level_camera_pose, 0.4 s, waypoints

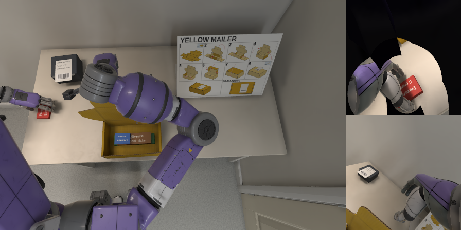R -198 589 324, -2 100 9, -21 -9 97, 57, tips 15 11 125, 21 82 126, 4 82 126, -12 83 122. L -594 889 324, 0 100 0, -100 0 0, 78, tips 15 0 124, 21 -93 126, 4 -93 125, -12 -94 122. Base. Camera 1721, 1 95 32, 100 -1 0
R451647331498600509479491597057t500500500i500500500m500500500r500500500 L351722331500600500400500500078t500500500i500500500m500500500r500500500 B500500500

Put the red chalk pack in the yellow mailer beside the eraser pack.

R450647331499600508479491597057 L352727331500600500400500500078
